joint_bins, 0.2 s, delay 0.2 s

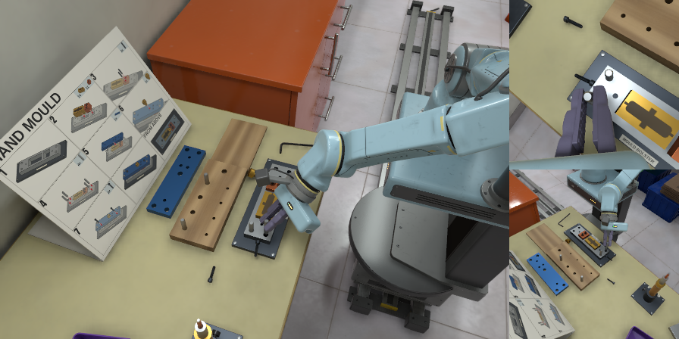R joints -96 55 -59 122 125 45 64, 407 441 813, 50 50 -71, 71 -71 0, 8. Torso joints 428. Camera 289 852 1520, 21 -58 -79, -95 -33 -1

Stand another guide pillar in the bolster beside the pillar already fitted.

128 129 128 128 129 129 127 0 128
